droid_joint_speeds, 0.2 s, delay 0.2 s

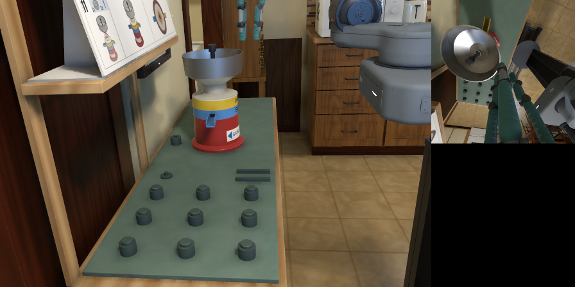R joints 47 -50 -5 111 -24 83 10, 429 -100 309, 6 -1 -100, -50 -86 -3, 30. Torso joints 830. Camera 374 932 434, 14 -92 -38, -99 -12 -6

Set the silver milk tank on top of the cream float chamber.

done
